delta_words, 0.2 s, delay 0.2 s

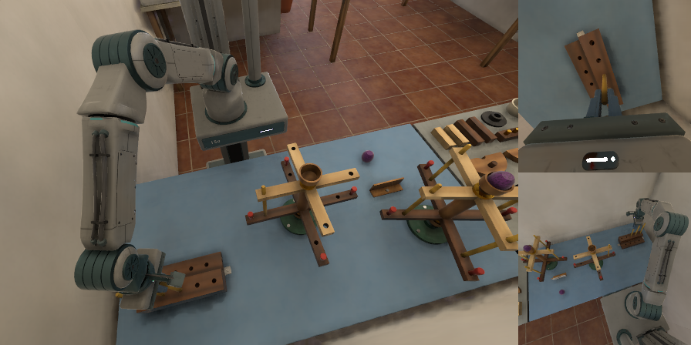R -265 608 70, -1 100 0, -2 0 -100, 11. Base. Camera 799, -4 84 54, 100 5 0

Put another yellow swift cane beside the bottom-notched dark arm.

R right 3 up 61 away 1 tipaway 0 close 11 B500500500
